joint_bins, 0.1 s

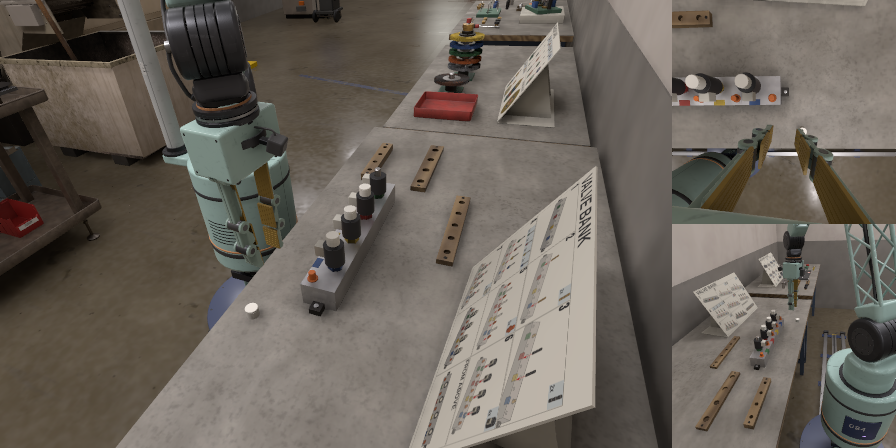R joints 142 21 124 3 36 -46, -417 -365 141, 3 -2 -100, -99 13 -3, 44. Torso joints 37. Base. Camera -866 -736 582, 72 36 -59, 40 -91 -7

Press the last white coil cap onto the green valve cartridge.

132 134 128 128 122 124 64 128 128 128 128
